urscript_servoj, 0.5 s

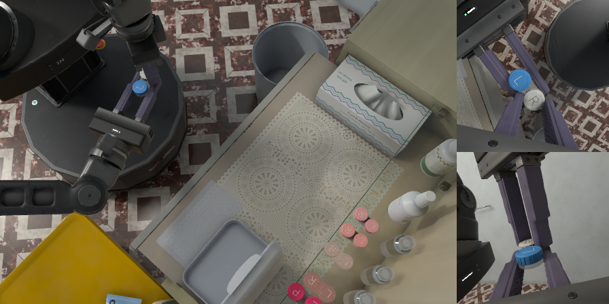R joints -121 -73 -122 106 4 64 -114, 395 -4 196, -33 95 0, 95 33 0, 28. L joints -87 37 -65 114 -162 -59 76, 396 8 222, 0 0 -100, -88 47 1, 29. Torso joints 469. Camera 796 -217 961, -22 25 -94, 76 65 0
servoj([-2.1063, -1.2702, -2.1334, 1.8534, 0.0714, 1.1248, -1.9827]) # right
rq_move(191) # right
servoj([-1.5258, 0.6498, -1.1387, 1.9847, -2.8346, -1.0381, 1.3327]) # left
rq_move(187) # left
set_torso([0.469])

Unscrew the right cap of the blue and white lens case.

servoj([-2.1057, -1.2684, -2.1319, 1.8542, 0.0728, 1.1240, -1.9815]) # right
rq_move(255) # right
servoj([-1.6710, 0.9123, -1.4016, 2.0074, -2.5207, -1.1528, 1.9904]) # left
rq_move(255) # left
set_torso([0.468])
